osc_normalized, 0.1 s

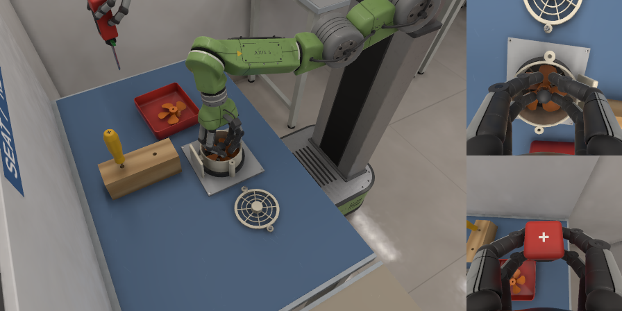R 724 -219 297, 70 6 -71, 8 -100 0, 35, tips 18 -26 146, 18 25 146, -18 25 146, -18 -26 146. L 571 152 68, -3 20 -98, 99 10 -1, 6, tips 18 13 144, 18 -9 143, -18 -19 146, -18 18 146. Base. Camera 818 650 747, -30 -54 -79, -88 48 1

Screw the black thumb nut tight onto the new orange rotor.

[0.000, 0.000, 0.000, 0.000, 0.000, 0.000, 0.68, 0.000, 0.000, 0.000, 0.000, 0.000, 0.000, 0.000, 0.000, 0.000, 0.000, 0.000, 0.000, 0.013, -0.001, 0.002, 0.007, 0.001, -0.225, 0.90, 0.000, 0.000, 0.000, 0.000, -0.006, 0.002, 0.000, -0.006, 0.003, 0.000, 0.009, 0.003, 0.000, 0.000, 0.000]
